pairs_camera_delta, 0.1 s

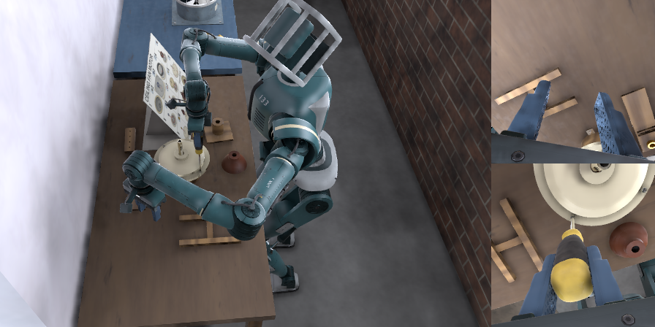R -156 -81 1516, -3 65 76, 6 -75 65, 29. L -275 138 1300, -3 64 77, -82 -45 34, 46. Base. Camera 1371, 3 -64 -76

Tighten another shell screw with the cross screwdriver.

R: position x=+0 y=+2 z=+1 rotation rx=-0.9 ry=+18.9 rz=+21.3 grip=-29 | L: position x=+0 y=+0 z=+0 | base forward=+0 left=+0 turn_left=+0.0
